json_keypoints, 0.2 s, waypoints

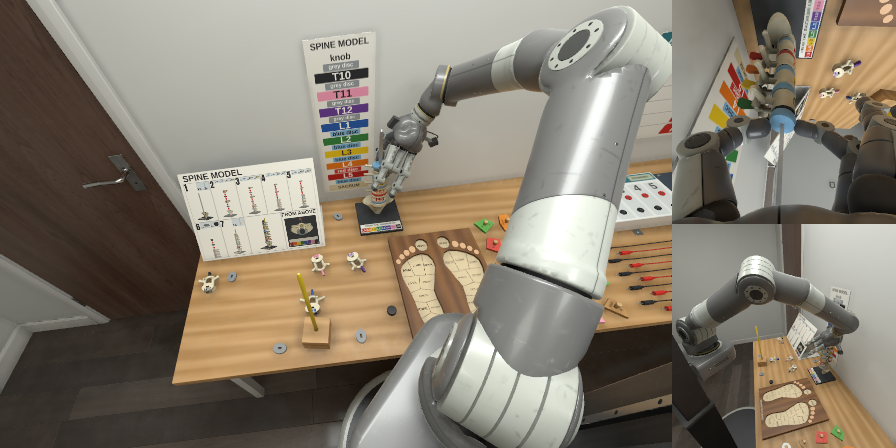R 522 -444 247, 42 39 -82, -69 72 -1, 28, tips 0 -28 157, 30 100 173, 0 23 160, -30 100 173. Base. Camera 122 156 858, 46 -44 -77, -76 -64 -8
{"arm": {"points": [472.4, -489.9, 346.2, 538.7, -460.9, 247.6, 505.9, -426.5, 247.1], "thumb": [0.0, -28.3, 157.1], "index": [30.3, 100.4, 173.2], "middle": [0.0, 22.5, 160.0], "ring": [-30.3, 100.3, 173.5]}, "base": [0.0, 0.0, 0.000]}

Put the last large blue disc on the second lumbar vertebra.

{"arm": {"points": [473.2, -489.2, 342.7, 534.0, -454.4, 243.8, 511.3, -430.7, 243.7], "thumb": [0.0, -25.9, 156.8], "index": [30.3, 97.8, 175.0], "middle": [0.0, 17.5, 158.0], "ring": [-30.3, 98.4, 174.3]}, "base": [0.2, 0.0, 0.000]}
